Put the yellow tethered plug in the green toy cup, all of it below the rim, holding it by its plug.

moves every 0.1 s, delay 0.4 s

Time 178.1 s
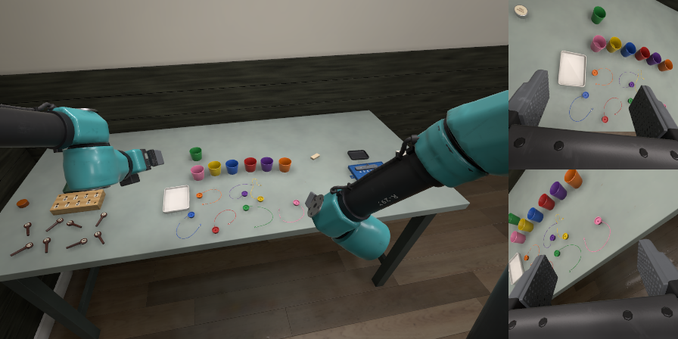C541 R548632365493555583591538482094 L423607382503558581597477512094

hold
L505500502500502500500
L513500505501505501494
L524502510501509501500
L536505515501514501489
L543509519501517502500
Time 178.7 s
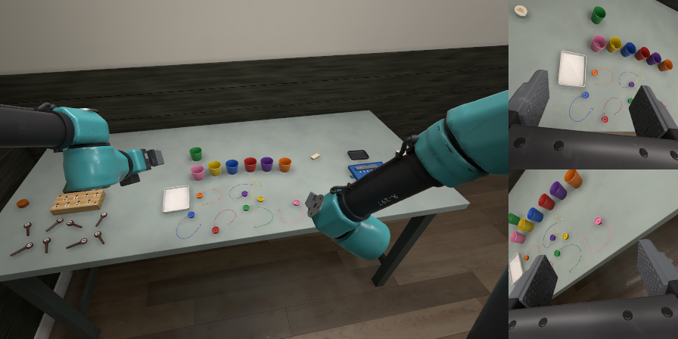C541 R548632365493555583591538482094 L423607382504558581597477511094

L548512519500518502495
L542514517499516502500
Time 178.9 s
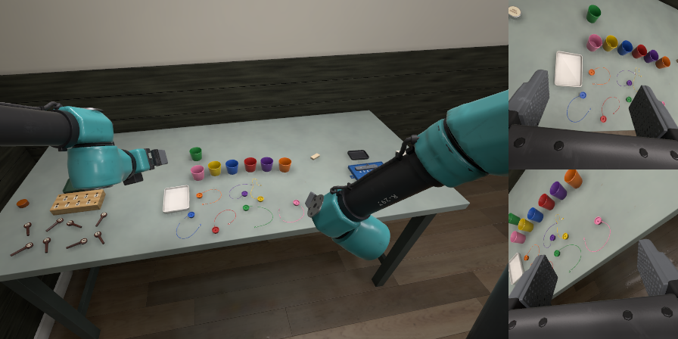C541 R548632365493555583591538482094 L428607384509558581597478505088

L536515514498514502500
L530514512498512502500
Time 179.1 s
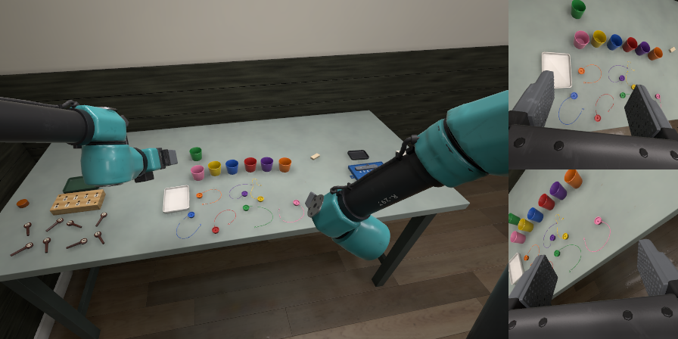C541 R548632365493555583591538482094 L438609389518557580598480492083

L531516513497512503496
L537522514495513504500
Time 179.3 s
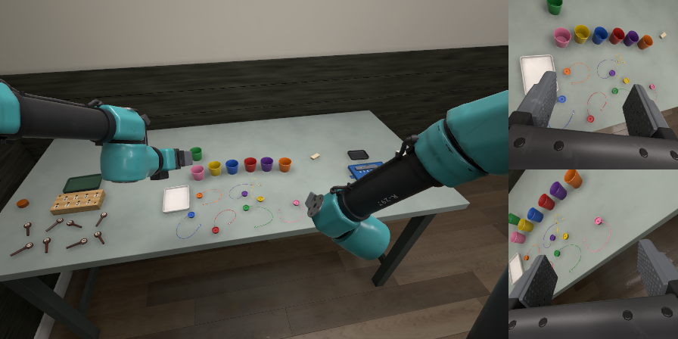C541 R548632365493555583591538482094 L447612392527558577596481480078

L542528516494515505495
L542532516494515506500
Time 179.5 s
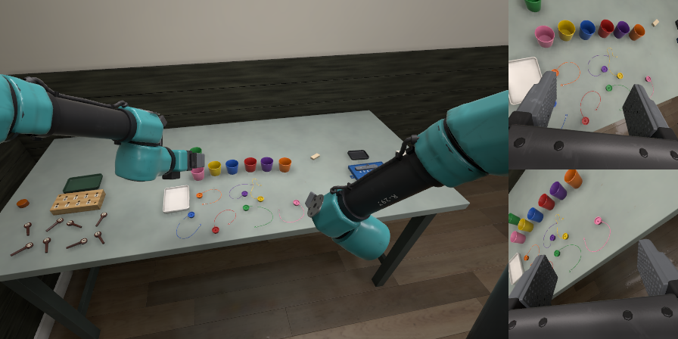C541 R548632365493555583591538482094 L454616395533559573594482471078

L540535516494514507495
L539536514494514508500
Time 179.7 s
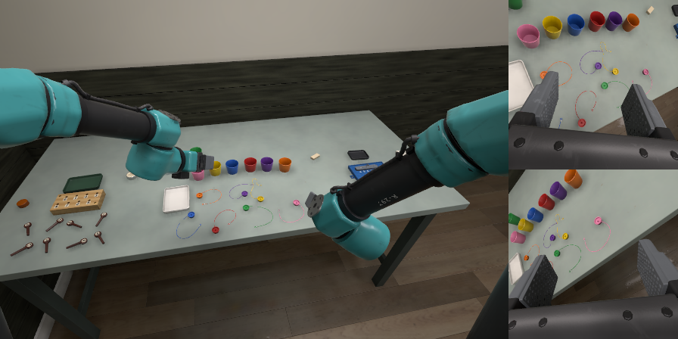C541 R548632365493555583591538482094 L462620398539563567591484463074

L536537513494513508495
L534539513494512509500
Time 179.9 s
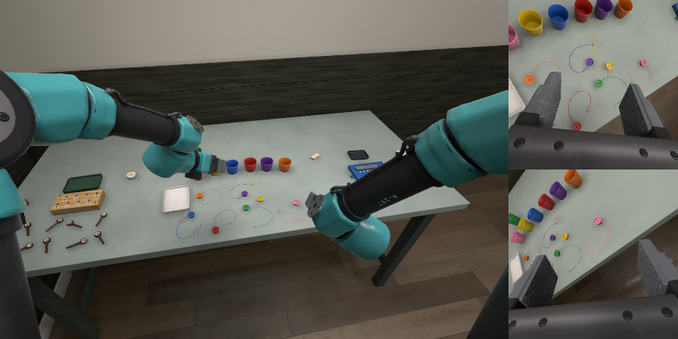C541 R548632365493555583591538482094 L471627402543568559587485453069

L533540513495511510500
L532540513495510510500
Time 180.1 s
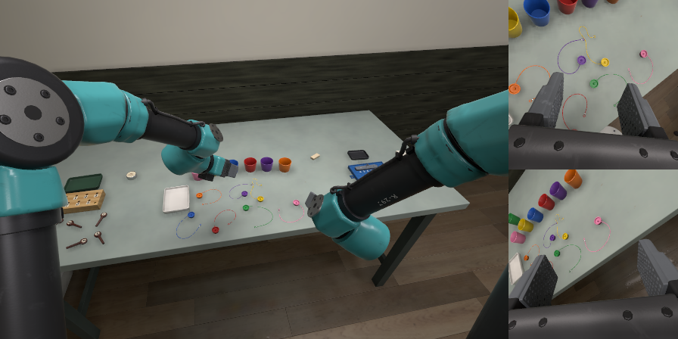C541 R548632365493555583591538482094 L480635405545573551582488444064

L529537512496508510500
L524533510497506510500
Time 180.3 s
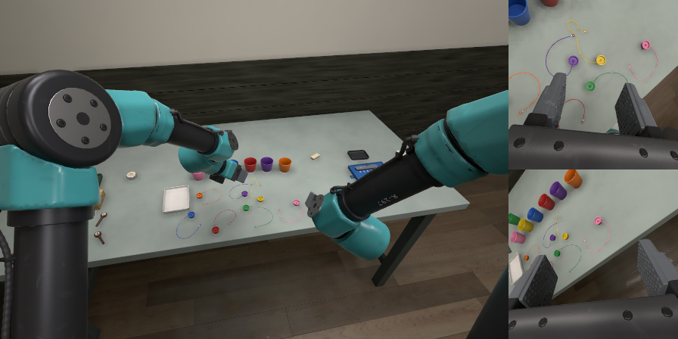C541 R548632365493555583591538482094 L487644408544579543577491437059

L518526508498505508500
L512518506499504505500
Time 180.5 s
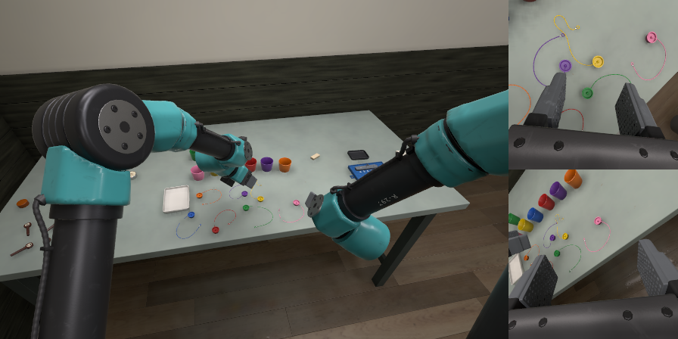C541 R548632365493555583591538482094 L495652411541583536573494432059

L506511503500502503500
L502504501
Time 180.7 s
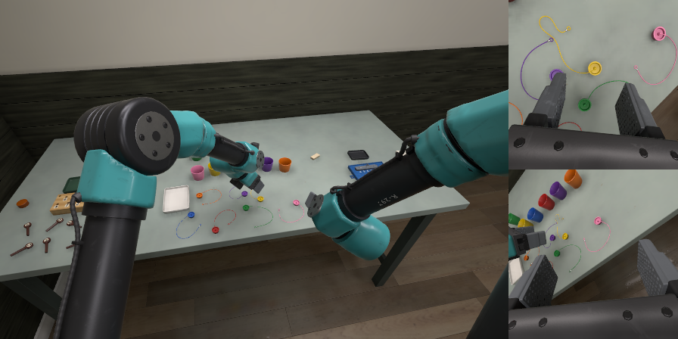C541 R548632365493555583591538482094 L500660413536588532570497428059

hold
hold
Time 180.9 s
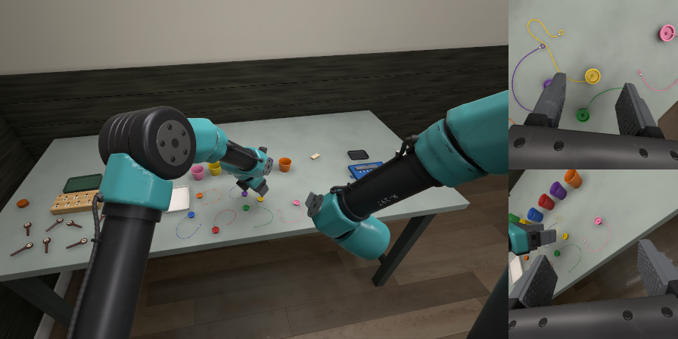C541 R548632365493555583591538482094 L503664415534589530567499426059

L503506502500500500494
L506512504500500500486
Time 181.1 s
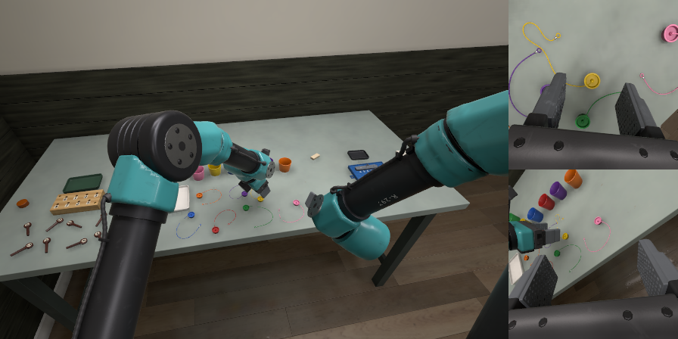C541 R548632365493555583591538482094 L503665415533590530567500426059

L507518504500501500500
L505519504500501500496
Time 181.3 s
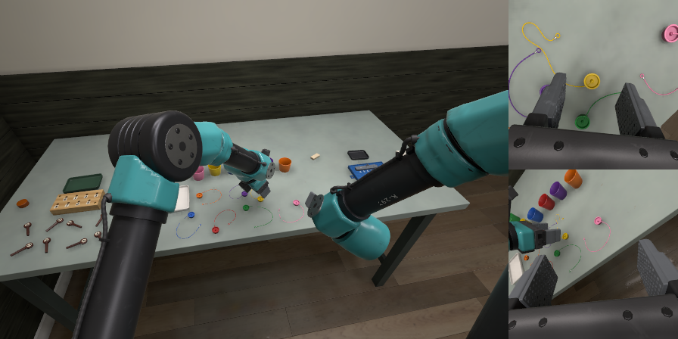C541 R548632365493555583591538482094 L503665415533590530567500426059

L503519503
L502515502
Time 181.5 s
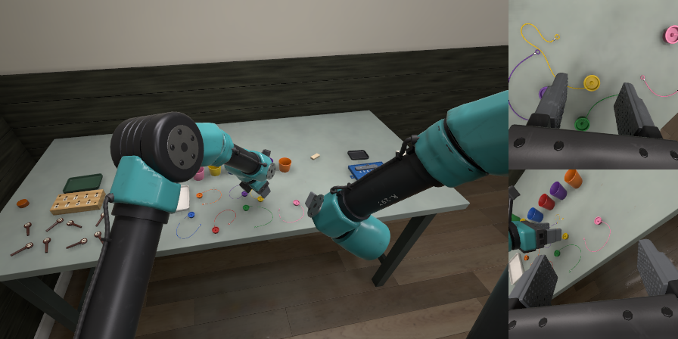C541 R548632365493555583591538482094 L505668416533590530567500426047

L501511501
L500507500
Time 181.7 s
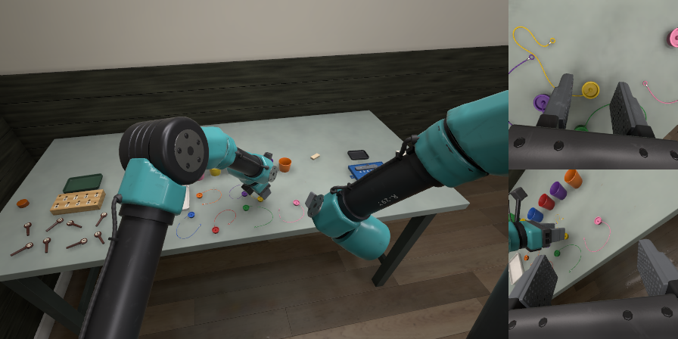C541 R548632365493555583591538482094 L506672417533590529566500425043

L500504500
hold
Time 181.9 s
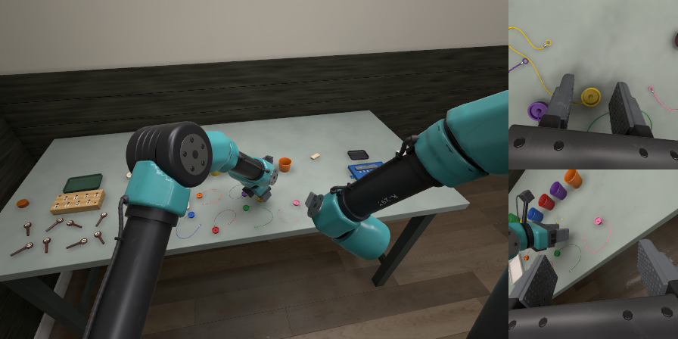C541 R548632365493555583591538482094 L507676417533590529566500425043

hold
L500500500500500500473
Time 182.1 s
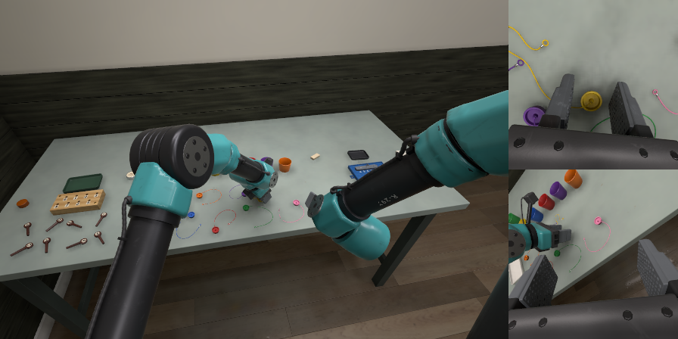C541 R548632365493555583591538482094 L506677417533590529566500425043

hold
hold
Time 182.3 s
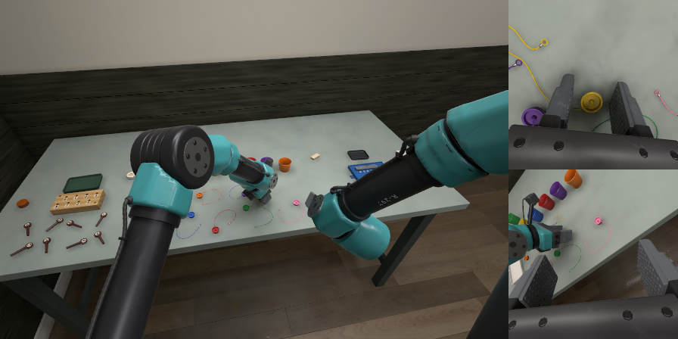C541 R548632365493555583591538482094 L507678417533590529566500425043

hold
hold
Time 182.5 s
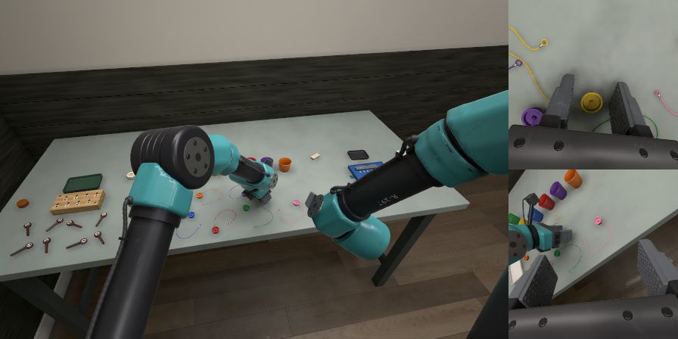C541 R548632365493555583591538482094 L507678417533590529566500425040

hold
hold
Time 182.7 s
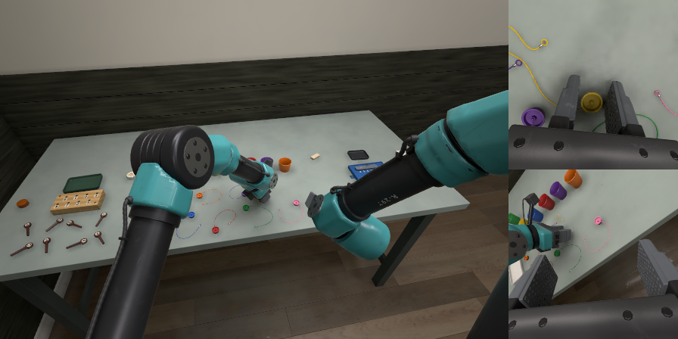C541 R548632365493555583591538482094 L507678417533590529566500425024

hold
L501493502
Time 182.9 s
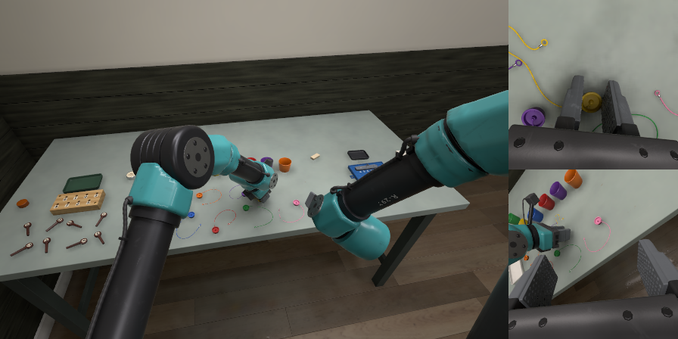C541 R548632365493555583591538482094 L507678417533590529566500425024

L502485506502499499500
L503478514504498498500
L505474522505498498500
L507465527506497497500
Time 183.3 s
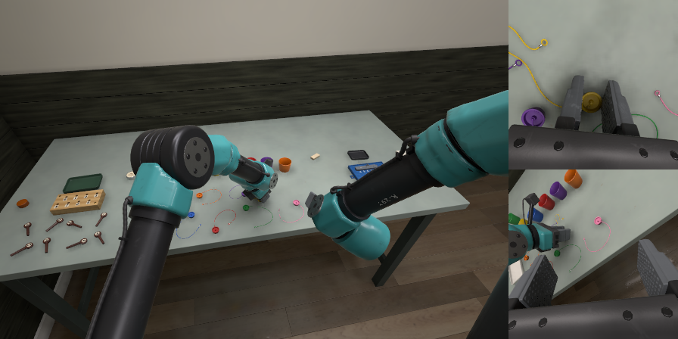C541 R548632365493555583591538482094 L507677418533590529566500425024

L507458526507497497500
L504451517506498497500
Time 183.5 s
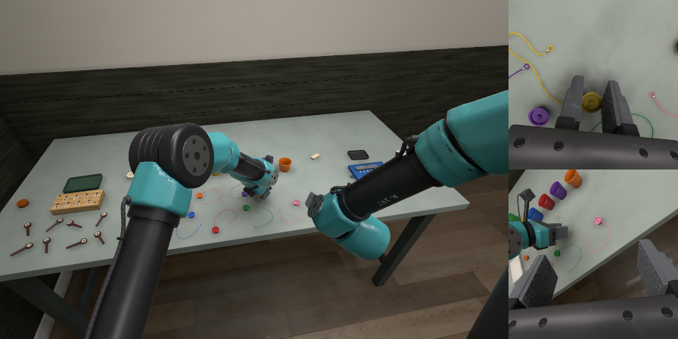C541 R548632365493555583591538482094 L507672420534588532567501426024

L502448506505499497500
L501445502505499497500
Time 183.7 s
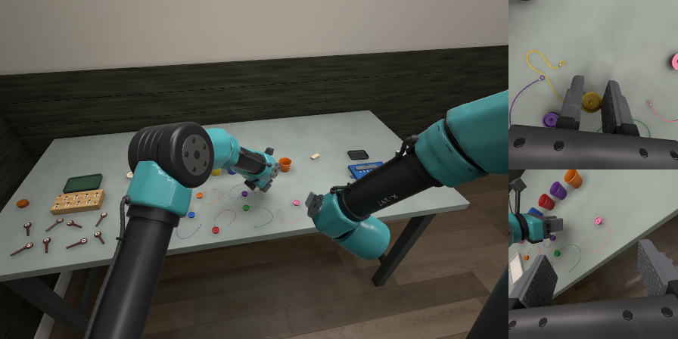C541 R548632365493555583591538482094 L509665426535586537569503428024

L500447501505498497500
L500446501505498497500
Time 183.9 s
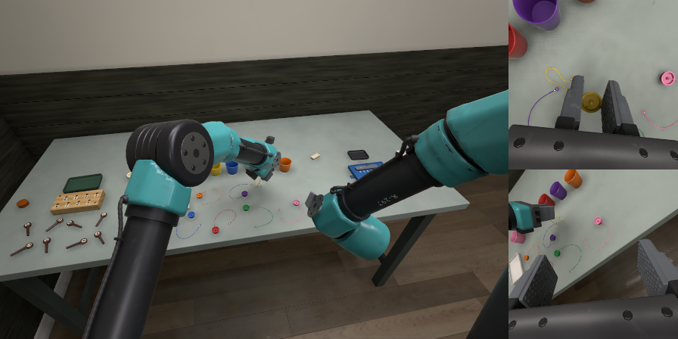C541 R548632365493555583591538482094 L510655430536584541570505429024

L498447503505498497500
L487455510504496497500
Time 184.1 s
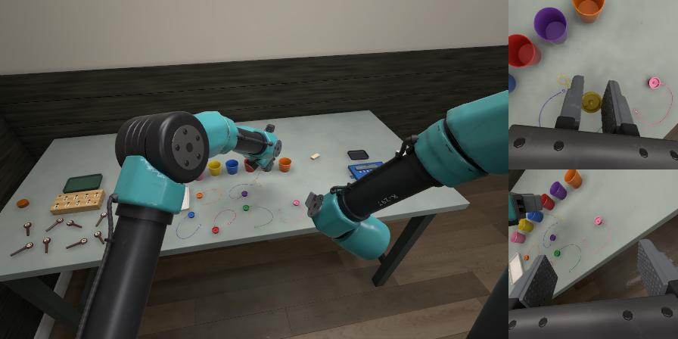C541 R548632365493555583591538482094 L510643431538581545571506430024

L474463517504494496500
L463477523502493496500
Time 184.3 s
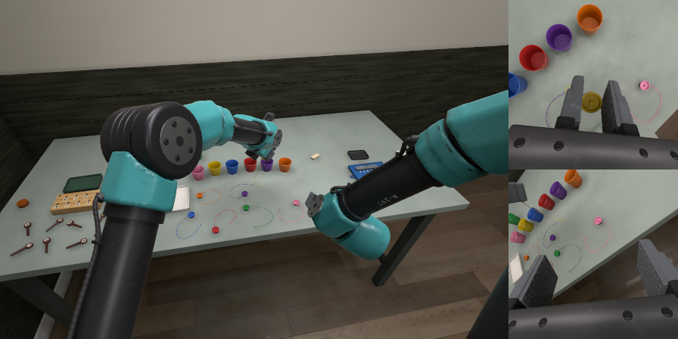C541 R548632365493555583591538482094 L510631431539578549572507431024

L456488527501491497500
L454496529501490498500
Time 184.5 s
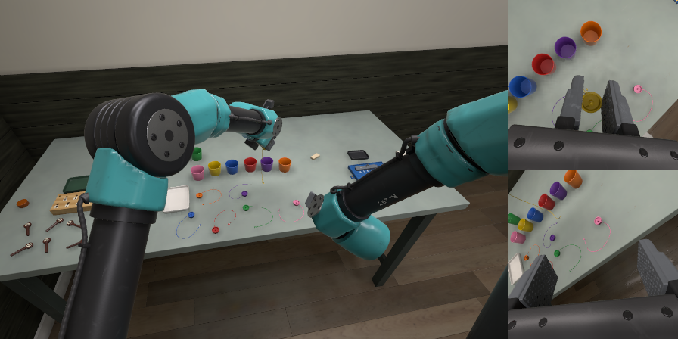C541 R548632365493555583591538482094 L506618433539575553575508434024

L454498529502491497500
L454499529502491497500
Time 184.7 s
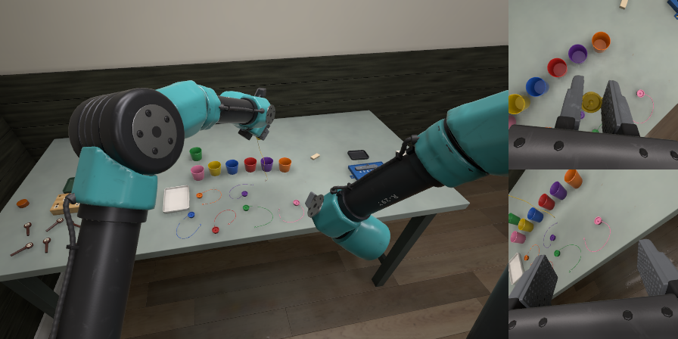C541 R548632365493555583591538482094 L500615437538574556578507438024

L454499528502490497500
L453499528502490498500
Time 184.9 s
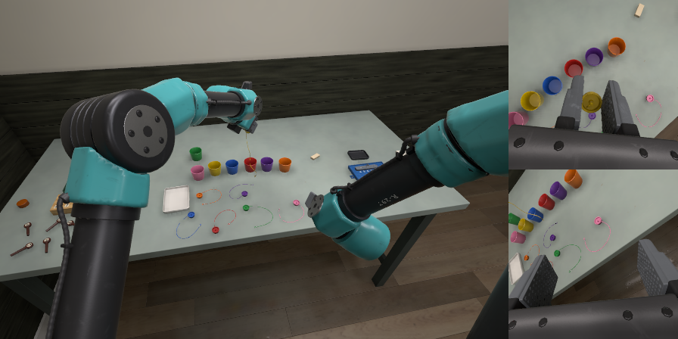C541 R548632365493555583591538482094 L490614443535573559582505444024

L453499529502491498500
L456500530503491497500
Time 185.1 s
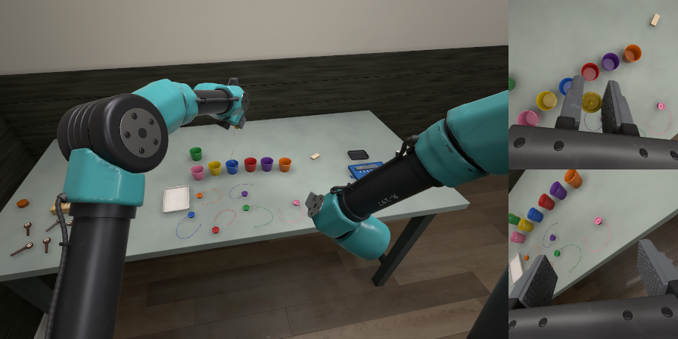C541 R548632365493555583591538482094 L479613450533571562586504449024

L456500532505490497500
L460500532506491497500
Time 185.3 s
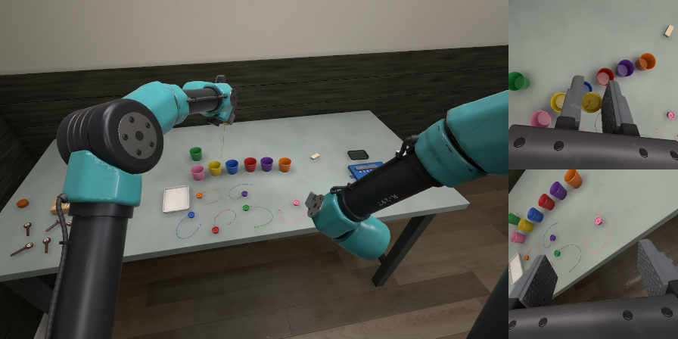C541 R548632365493555583591538482094 L469613456530570565590503456024

L465499530506492498500
L470499528506492498500
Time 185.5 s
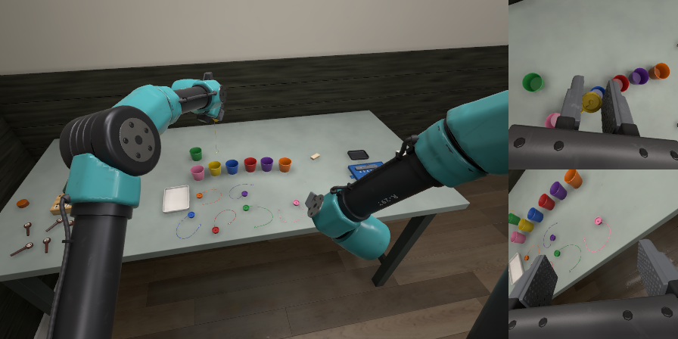C541 R548632365493555583591538482094 L459613462527568568592502462024

L474499524506493498500
L480499519506495498500
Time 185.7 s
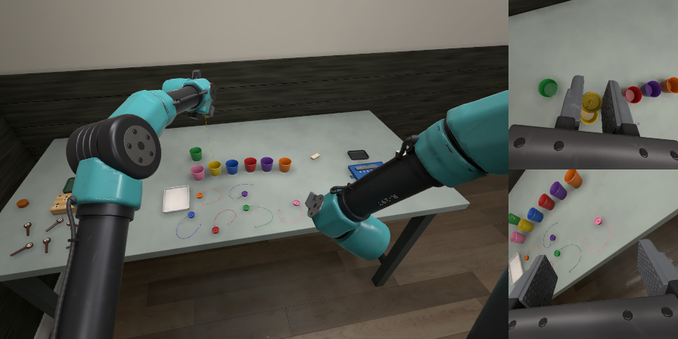C541 R548632365493555583591538482094 L450613469524564573595501468024

L483499515505496499500
L487500512504496499500
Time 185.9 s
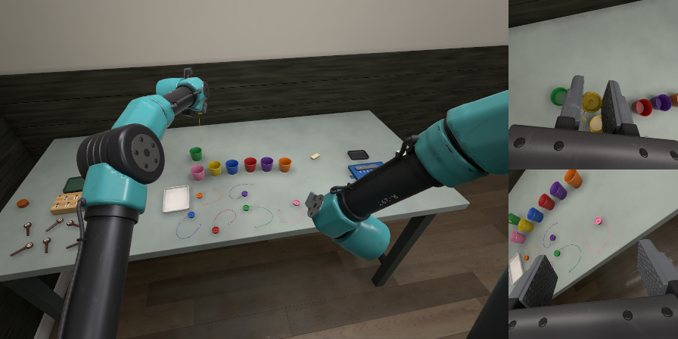C541 R548632365493555583591538482094 L443613475520561577597501474024

L492500508503497499500
L497500504
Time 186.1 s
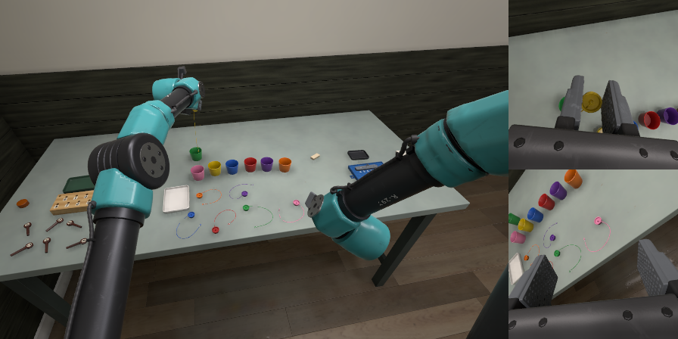C541 R548632365493555583591538482094 L439612479518557580597500478024

hold
hold
